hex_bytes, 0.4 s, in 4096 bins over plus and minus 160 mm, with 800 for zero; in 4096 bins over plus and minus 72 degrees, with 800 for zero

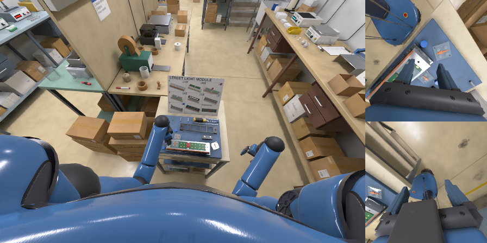R 414 746 208, 0 100 0, 79 0 -61, 94. L -105 756 335, 1 100 0, -50 0 87, 57. Base. Camera 845, 0 84 54, 100 0 0

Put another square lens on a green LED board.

80080080080080080000098A9EB94E7FE80451664A800800800
